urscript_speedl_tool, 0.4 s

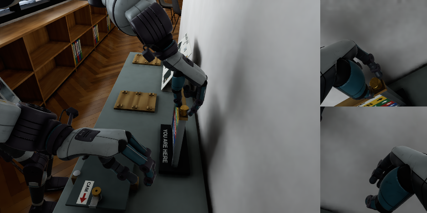R -20 388 273, 63 76 -17, 73 -65 -20, 29, tips 21 33 153, 30 83 154, 6 83 155. L 101 355 501, -1 100 0, -100 -1 3, 2, tips 3 -42 153, 40 -75 155, 9 -56 87. Base. Camera 663, 4 58 81, 100 -7 0

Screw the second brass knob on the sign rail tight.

speedl(in_tool([0.000, 0.000, 0.000, 0.00, 0.00, 0.00]), a=5) # right
rq_move(193) # right
set_thumb([0.000, 0.000, 0.000]) # right
set_index([0.000, 0.000, 0.000]) # right
set_middle([0.000, 0.000, 0.000]) # right
speedl(in_tool([0.000, 0.000, 0.001, 0.00, 0.00, 0.00]), a=5) # left
rq_move(227) # left
set_thumb([0.042, 0.005, -0.002]) # left
set_index([-0.034, -0.007, -0.001]) # left
set_middle([0.000, 0.000, 0.000]) # left
set_base([0.000, 0.000, 0.000])
